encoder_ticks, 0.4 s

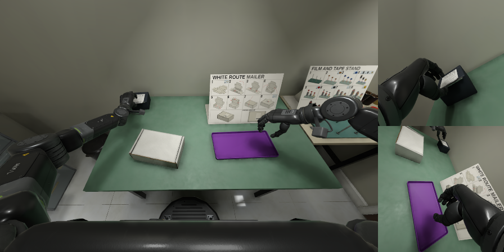R joints 52 86 -58 114 102 -52 -29, 383 -337 203, 0 0 -100, 64 77 0, 33, tips 15 23 125, 21 71 125, 4 71 125, -12 71 122, -28 74 109. L joints 59 42 -84 62 -36 -29 121, 702 346 102, 66 6 -74, -74 -7 -67, 29, tips 15 -25 124, 21 -69 125, 4 -69 125, -13 -69 121, -27 -71 109. Torso joints 360. Base. Head 0 52. Camera 70 -1 645, 62 0 -79, 0 -100 0
2639,3025,1389,3346,3211,1460,1715,33,15,23,125,21,71,125,4,71,125,-12,71,122,-28,74,109,2717,2523,1090,2751,1633,1717,3422,29,15,-25,124,21,-69,125,4,-69,125,-13,-69,121,-27,-71,109,360,0,0,2048,2047,2634

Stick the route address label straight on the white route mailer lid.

2639,3025,1389,3346,3211,1460,1715,33,15,22,125,21,71,125,4,70,125,-12,71,122,-28,74,109,2708,2523,1094,2752,1622,1714,3429,14,15,-31,124,21,-60,125,4,-60,125,-13,-60,121,-27,-62,109,360,0,0,2048,2049,2634
